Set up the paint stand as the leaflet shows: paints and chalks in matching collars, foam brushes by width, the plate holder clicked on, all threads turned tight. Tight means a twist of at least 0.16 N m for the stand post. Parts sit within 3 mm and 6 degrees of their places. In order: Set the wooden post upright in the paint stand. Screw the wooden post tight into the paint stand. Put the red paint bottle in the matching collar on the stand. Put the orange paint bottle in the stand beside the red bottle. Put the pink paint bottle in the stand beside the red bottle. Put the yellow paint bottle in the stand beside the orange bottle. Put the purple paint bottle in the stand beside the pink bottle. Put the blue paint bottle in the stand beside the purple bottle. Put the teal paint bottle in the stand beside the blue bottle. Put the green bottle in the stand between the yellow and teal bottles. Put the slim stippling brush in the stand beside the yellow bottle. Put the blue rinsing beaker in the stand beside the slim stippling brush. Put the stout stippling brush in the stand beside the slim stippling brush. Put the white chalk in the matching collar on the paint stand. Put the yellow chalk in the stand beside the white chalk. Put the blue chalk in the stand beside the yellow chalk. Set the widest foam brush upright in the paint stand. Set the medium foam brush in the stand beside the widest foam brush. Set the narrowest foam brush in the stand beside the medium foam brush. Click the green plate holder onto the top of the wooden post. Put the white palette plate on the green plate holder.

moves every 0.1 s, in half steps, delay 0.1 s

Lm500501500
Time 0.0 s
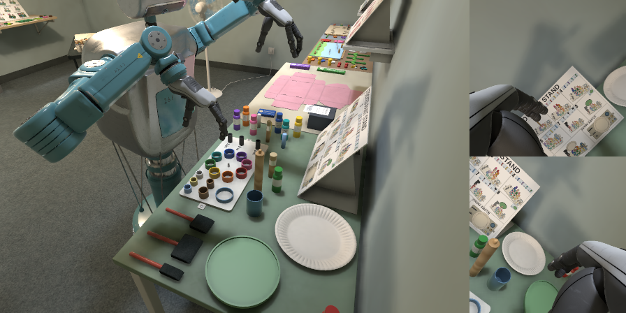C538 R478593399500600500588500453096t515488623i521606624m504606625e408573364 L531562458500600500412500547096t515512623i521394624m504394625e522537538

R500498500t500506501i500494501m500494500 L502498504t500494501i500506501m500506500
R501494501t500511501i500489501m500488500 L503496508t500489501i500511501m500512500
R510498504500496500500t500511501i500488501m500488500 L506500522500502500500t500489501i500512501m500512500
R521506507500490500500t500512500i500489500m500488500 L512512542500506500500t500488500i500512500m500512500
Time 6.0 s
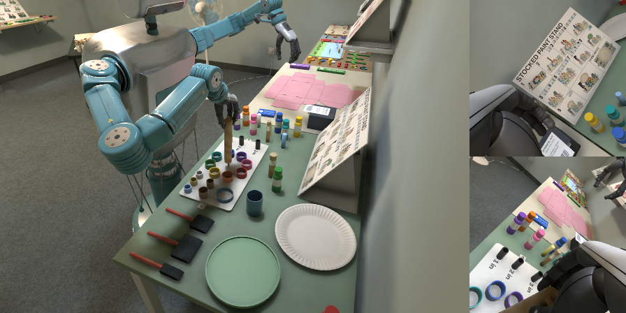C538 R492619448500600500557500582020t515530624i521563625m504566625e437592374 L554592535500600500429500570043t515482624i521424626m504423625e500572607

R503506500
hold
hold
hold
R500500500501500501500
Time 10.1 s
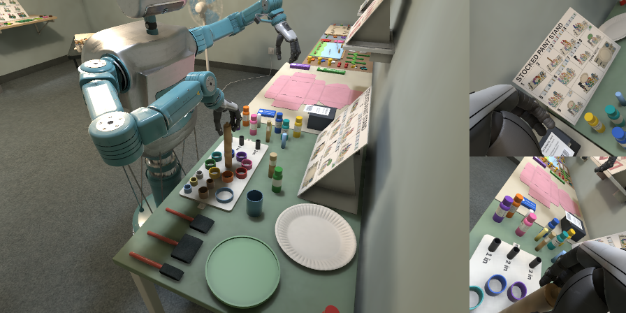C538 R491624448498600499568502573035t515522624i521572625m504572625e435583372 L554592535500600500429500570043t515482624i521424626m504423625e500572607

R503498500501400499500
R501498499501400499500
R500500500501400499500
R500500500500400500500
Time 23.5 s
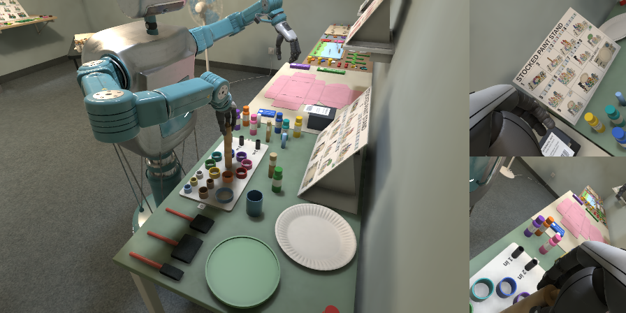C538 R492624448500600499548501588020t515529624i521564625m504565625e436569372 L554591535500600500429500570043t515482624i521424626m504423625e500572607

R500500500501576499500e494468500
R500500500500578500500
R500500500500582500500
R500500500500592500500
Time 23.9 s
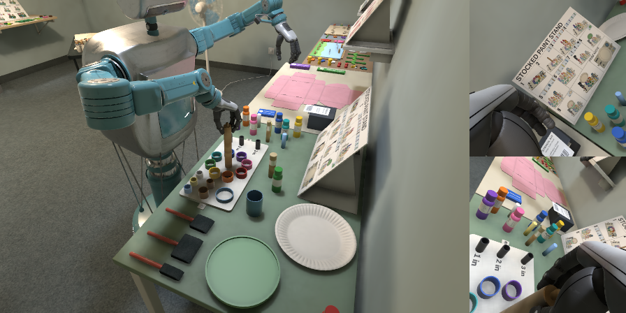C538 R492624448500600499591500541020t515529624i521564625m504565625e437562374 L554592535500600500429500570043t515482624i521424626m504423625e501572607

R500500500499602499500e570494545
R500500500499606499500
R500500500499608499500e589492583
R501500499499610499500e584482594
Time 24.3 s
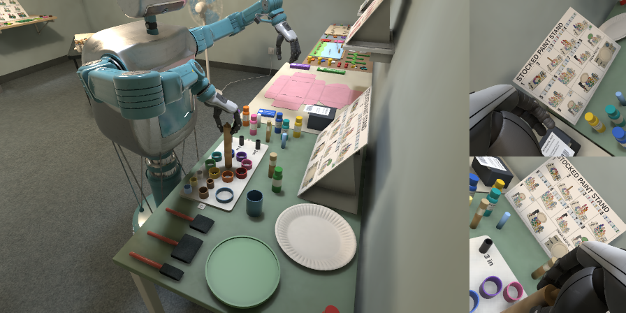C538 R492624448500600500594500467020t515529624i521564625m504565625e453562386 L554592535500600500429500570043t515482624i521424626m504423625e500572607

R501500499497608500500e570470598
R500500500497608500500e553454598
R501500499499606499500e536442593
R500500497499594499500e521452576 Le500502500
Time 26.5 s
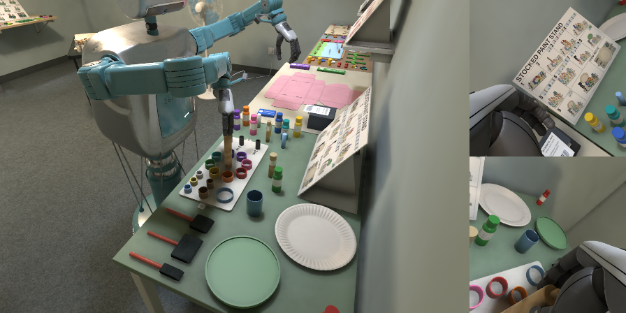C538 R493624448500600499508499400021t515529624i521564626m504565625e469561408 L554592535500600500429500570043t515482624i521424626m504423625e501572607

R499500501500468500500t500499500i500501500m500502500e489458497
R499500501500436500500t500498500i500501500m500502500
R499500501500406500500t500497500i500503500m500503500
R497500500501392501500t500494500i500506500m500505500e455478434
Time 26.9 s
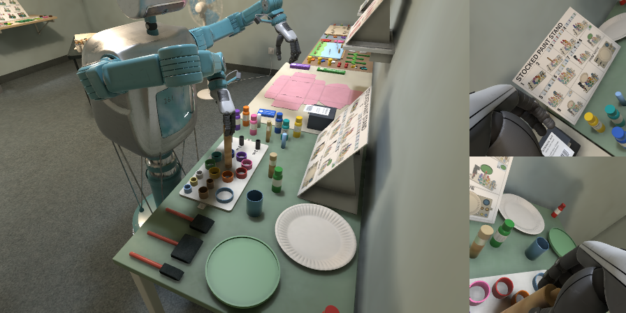C538 R493625448500600499542499409026t515527624i522567626m504567625e465555404 L554592535499600500429500571043t515482624i521424626m504423625e501572607

R496498499501390501500t500496500
R497498500500390500500
R499500499500390500500t500499500e419504408
R497500497501390501500
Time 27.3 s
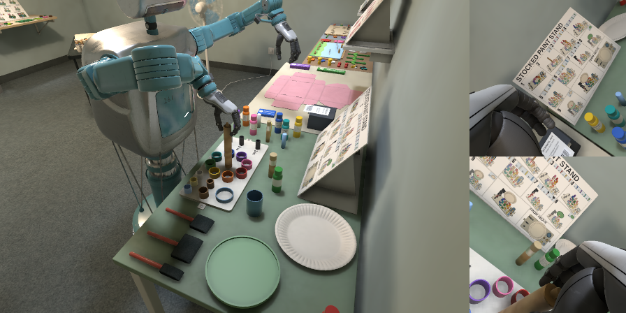C538 R492625449500600499595499469035t515522624i522572626m504572626e451553387 L554592535500600500429500570043t515482624i521424626m504423625e500572607

R497498497501392501500i500499500m501500500e414508428
R500500497501404501500
R503500497503418500500e451492473
R501500499503424500500
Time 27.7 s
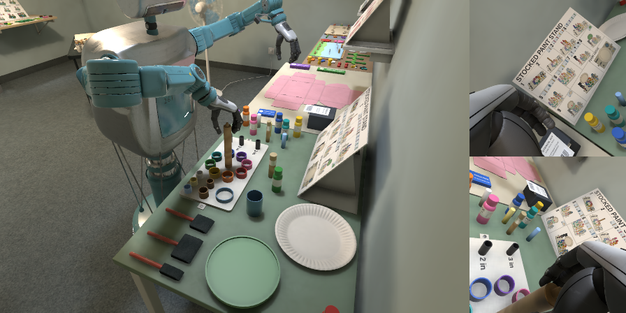C538 R491625448500600498591501542035t515522624i522572626m504572626e436553376 L554592535500600500429500570043t515482624i521424626m504423625e500572607

R501498496503430500500
R504498496500436500500e497518492 Le500502500
R504500498500438500500e507554487
R501502499500428500500e517592485
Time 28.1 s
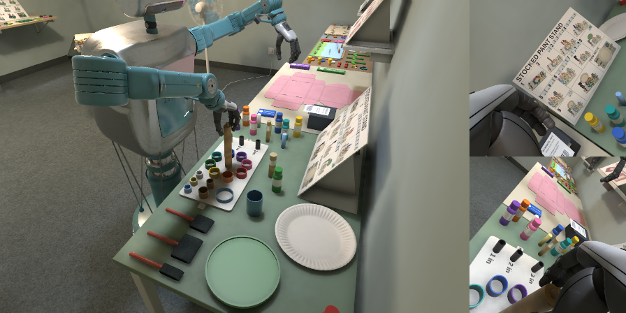C538 R492624448501600499564500577035t515522624i521571626m504572626e435553375 L554592535500600500429500570043t515482624i521424626m504423625e500571607

R501500499500414500500e531606497
R500500497500404500500
R501500499500396500500
R500500500499390501500
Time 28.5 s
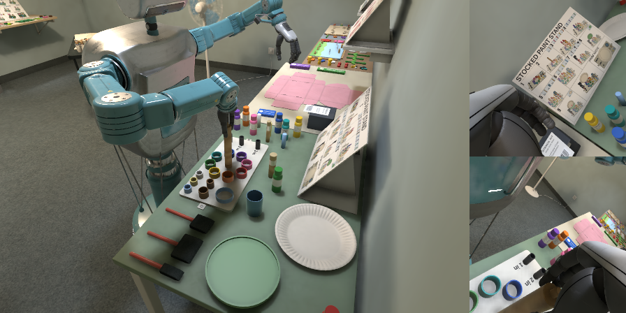C538 R492624447501600500499500600035t515522624i522571626m504572626e444574377 L554592535500600500429500570043t515482624i521424626m504423625e501572607

R501500501499388501500e579512568
R503500500499394501500
R503500500497410500500e559486565
R503502500497434500500
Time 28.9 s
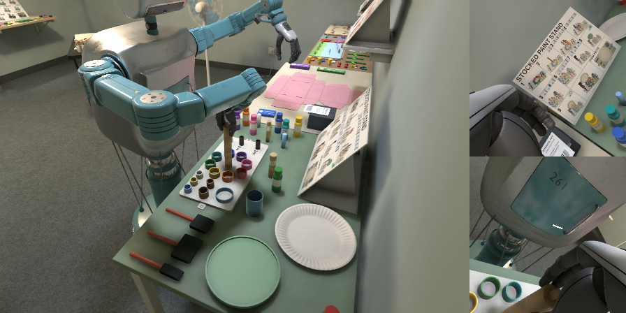C538 R492624447500600501435499576035t515522624i522571626m504572626e456576387 L554592535500600500429500570043t515482624i521424626m504423625e501572607

R501500499497466500500
hold
R500500500499498499500
hold
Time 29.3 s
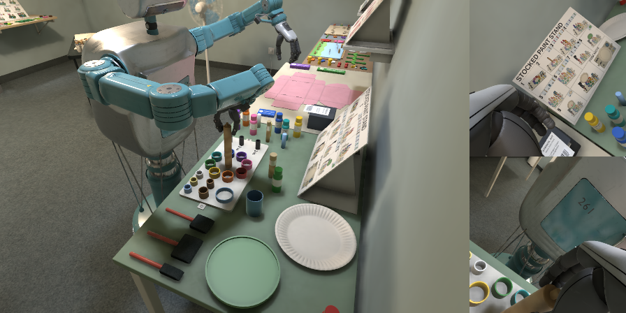C538 R492624447499600501415499553035t515522624i522571626m504572626e461575393 L554592535500600500429500571043t515482624i521424626m504423625e500572607

hold
Rt500504500i500494500m500495500
R501500501500502500500t500505500
R501500501500504500500i500493500m500494500
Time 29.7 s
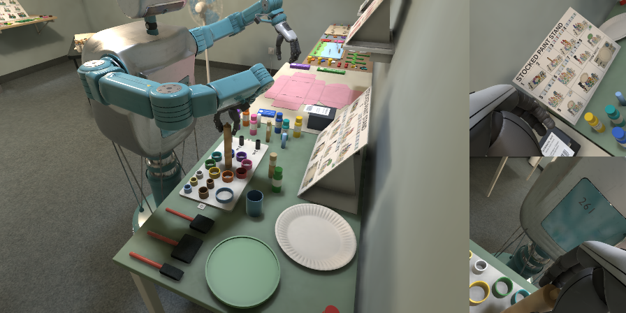C538 R492624447499600500415499552033t515523624i522570626m504571626e461575394 L554592535500600500429500570043t515482624i521424626m504423625e500572607

R501500501500504500500t500504500i500493500m500494500
R501500499500504500500t500504500i499499499m500494500
R501500499500508500500t500499500i499497499m500499499
R501500499500518500500t500507498i499491497m500497498
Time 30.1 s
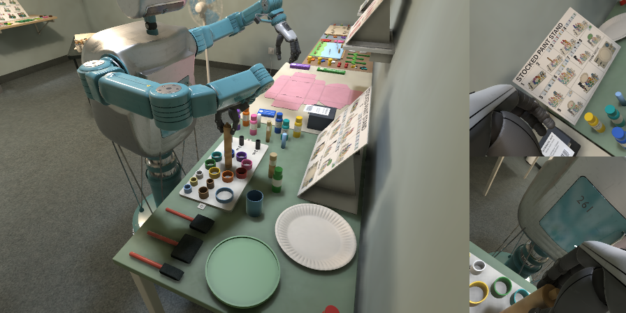C538 R492624447499600500416499555023t515527625i521566626m504565626e461575393 L554592535500600500429500570043t515482624i521424626m504423625e500572607

R501500499500532500500t501514496i499486496m500495497e481494476
R500500500499564499500t502519494i499483495m500493497
R500500500499594499500i499484495e439492436
R501500499501606499500
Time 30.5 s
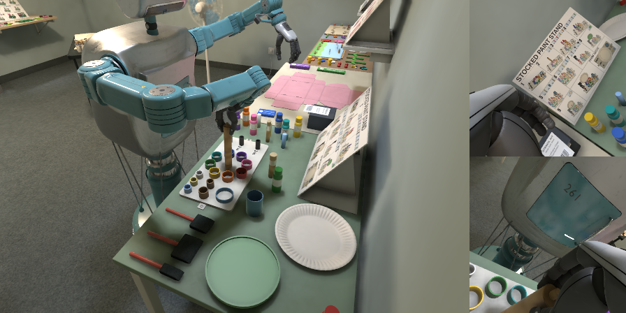C538 R492624447499600500433500575021t515529624i521564626m504564625e457574388 L554592535500600500429500571043t515482624i521424626m504423625e500572607

R501500499501610499500e422482437
R501500499501608499500
R501500499501606499500e434456462
R501500499501594499500e450436480
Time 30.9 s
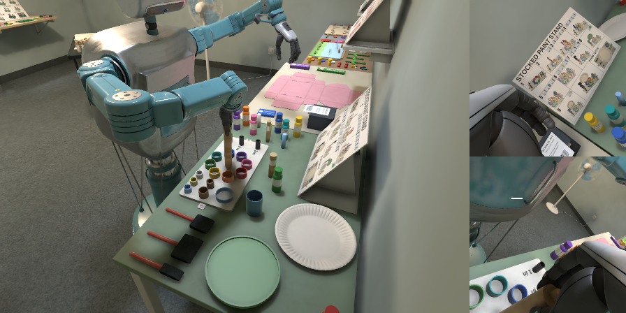C538 R492625448500600499515501599020t515529624i522564626m504564625e439568374 L554592535500600500429500571043t515482624i521424626m504423625e500572607

R501500499501580499500
R499500499501572499500
R499500499501570499500e492486500
R497500500500572500500e501528493
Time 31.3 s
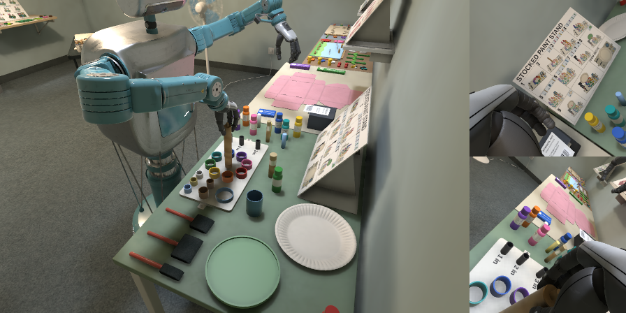C538 R492625448500600499567500574020t515529624i522564626m504564625e434559373 L554592535500600500429500570043t515482624i521424626m504423625e500572607

R499500501500574500500e515554495
R500500500501574499500e528550508
R500500500501570499500
R500500500500548500500
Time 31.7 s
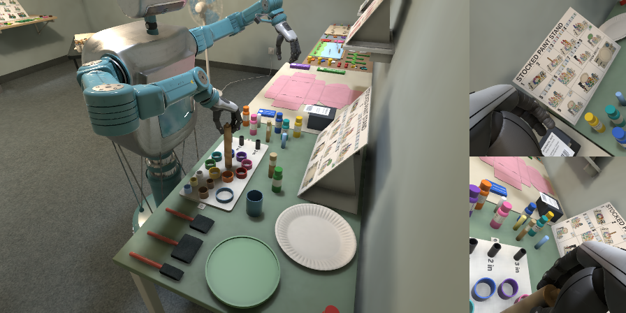C538 R492625448501600500596499529020t514529624i521564626m504564625e440568374 L554592535500600500429500570043t515482624i521424626m504423625e500572607

R500498500499520499500
hold
hold
hold
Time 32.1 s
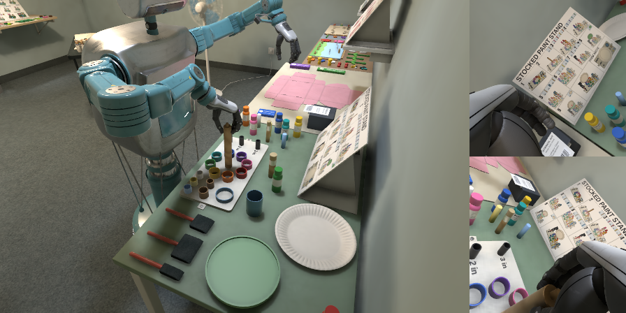C538 R492625448502600500599499515020t514529624i521564626m504564625e442568376 L554592535500600500429500570043t515482624i521424626m504423625e500572607

Re500522497
Re500548497
R499500499e498560496
Re500560503
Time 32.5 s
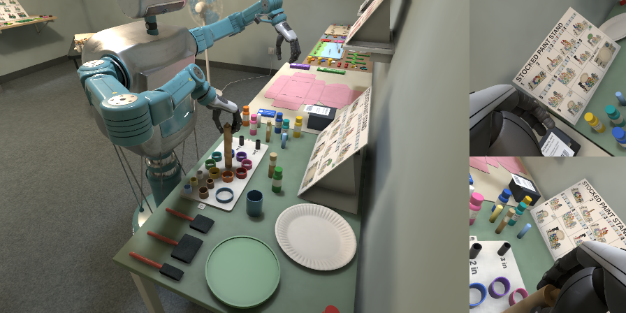C538 R492625448501600500599499515020t514529624i521564626m504564625e442576375 L554592535500600500429500570043t515482624i521424626m504423625e500572607

Re500560506
Re500558508
hold
hold
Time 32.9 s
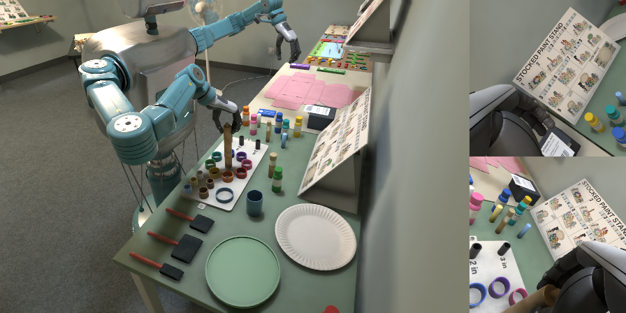C538 R492625448501600500599499515020t514529624i521564626m504564625e441587376 L554592535500600500429500570043t515482624i521424626m504423625e500572607

hold
R500500500500498500500t502510498i499492498m500497499
R500500500500494500500t500501500i500499500m500499500
R499500499500484500500t500499500i500501500m500501500
R499500499500468500500t500499500i500501500m500502500
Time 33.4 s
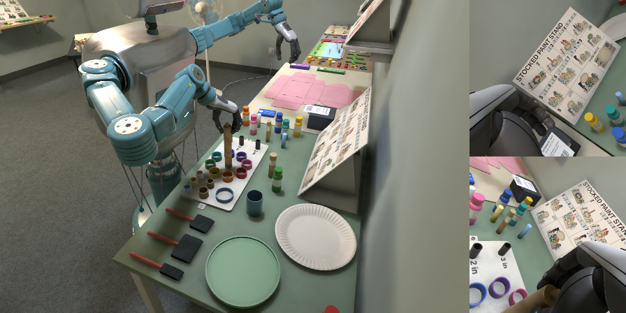C538 R492625448501600500598499518022t515528624i522565626m504565625e440587375 L554592535500600500429500570043t515482624i521424626m504423625e500572607

R499500499500438503500t500498500i500502500m500502500
R499500499500412503500t500498500i500502500m500503500
R500500497500402500500t500495500i500507499m500505500
R501500499501402499500t500496500
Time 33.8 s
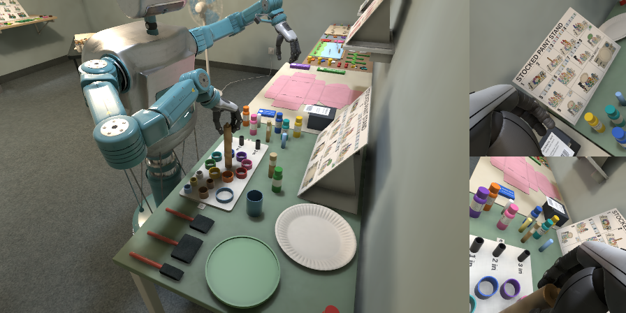C538 R492625448500600499583501556027t515526624i522568626m504568625e435585372 L554592535500600500429500571043t515482624i521424626m504423625e500572607

R503498497503402500500i500503499
R501498499500398500500
R501500499500394500500e559506537
R503502500500392500500
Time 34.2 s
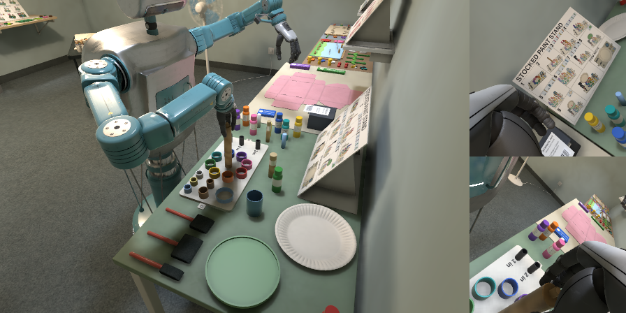C538 R492625447500600500514500599035t515522624i522572625m504572625e442587376 L554592535500600500429500570043t515482624i521424626m504423625e500572607

R503500500500390500500
R501500501499390501500e578486566
R501500501497398500500
R500500500497412500500e555478558
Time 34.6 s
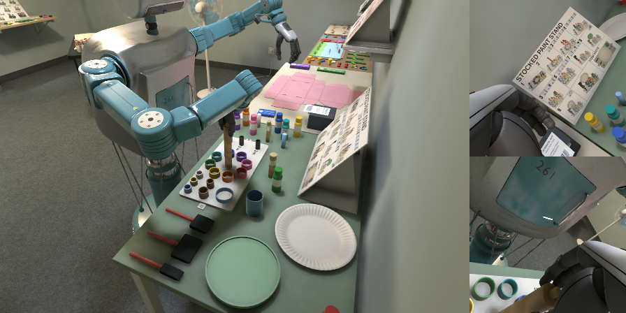C538 R492625447499600501439499579035t515522624i522572625m504572625e457585389 L554592535500600500429500570043t515482624i521424626m504423625e501572607

R500500500497440500500
R501500499497472500500e515486519
hold
hold
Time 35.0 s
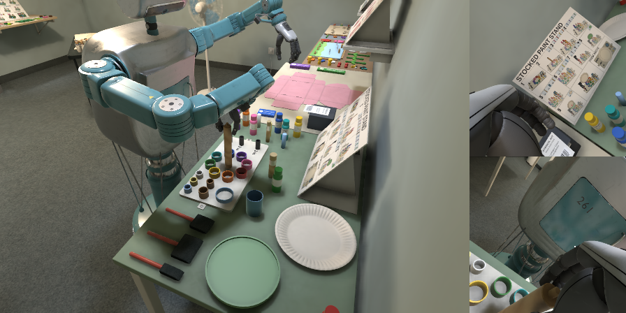C538 R492624447499600501415499552035t515522624i522572625m504572625e462583394 L554592535500600500429500570043t515482624i521424626m504423625e501572607

R500500500
Rt500505500i500496500m500495500
hold
R499500499500502500500t500505500m500495500
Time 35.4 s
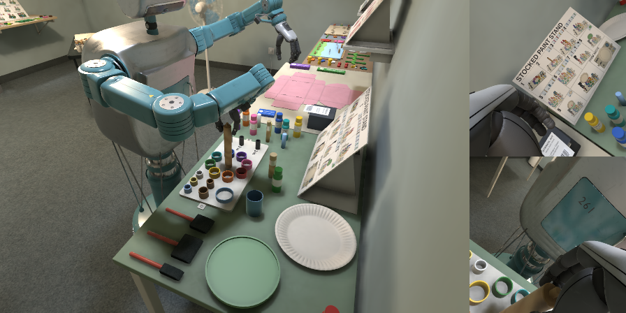C538 R492625447499600500415499552028t515526624i522569625m504568625e462583395 L554592535500600500429500570043t515482624i521424626m504423625e500572607

R499500499500504500500t500504500i500496500m500495500
R500500500500504500500t500503500m500495500
R500500500500506500500t500499500i500496500m500500499
R500500500500512500500t501503499i499499500m500498499
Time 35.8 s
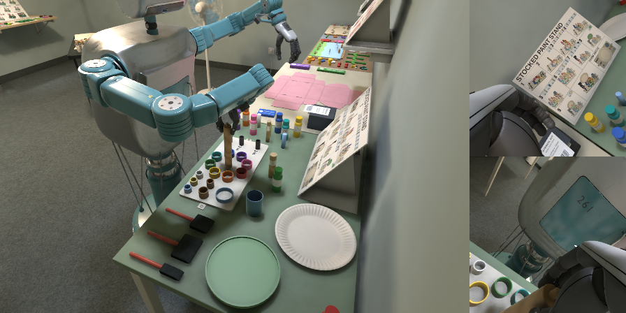C538 R492624447499600500417499555024t515527624i522566625m504565626e461583394 L554592535500600500429500570043t515482624i521424626m504423625e500572607

R500500500500522500500t501511497i499495498m501496498
R500500500501546499500t501514496i499493498m501494498
R499502499501576499500e451502444
R499500499500596500500
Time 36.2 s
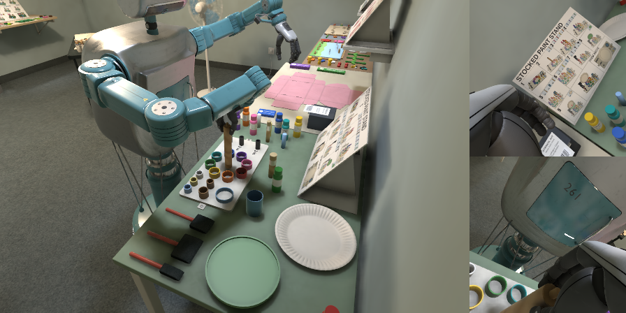C538 R492625447500600500433500574021t515529624i521566625m504565625e458584390 L554592535500600500429500570043t515482624i521424626m504423625e500572607

R499500499500602500500t502514496i500492498m500494498
R499500499501604499500t502515496i500490497m500493498e425494439
R497500500501604499500t502517495i499489497
R499500501501602499500
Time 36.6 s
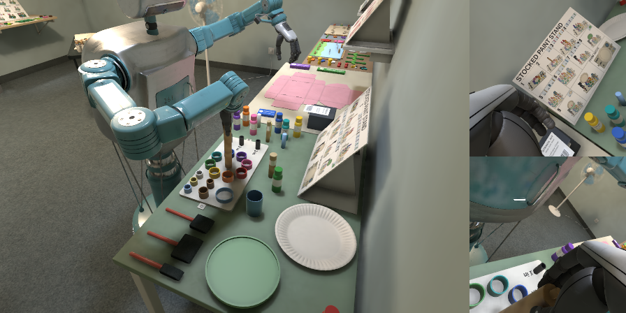C538 R492625447500600500512500599020t514530624i522566625m504565625e440582375 L554592535499600500429500571043t515482624i521424626m504423625e500572607

R499500501501596499500m500492497
R499500501501590499500t503517495
R499500501503590500500
R499500501501590501500
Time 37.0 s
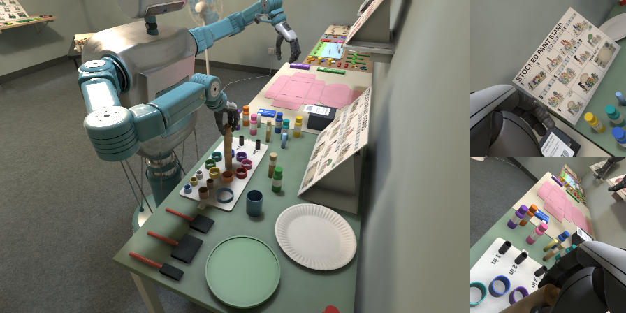C538 R492625448501600500572499569020t514530624i521566625m504565625e433579371 L554592535500600500429500570043t515482624i521424626m504423625e500572607

R499500501500596500500
R500502503499602499500
R501502501499604499500
R501500501500604500500
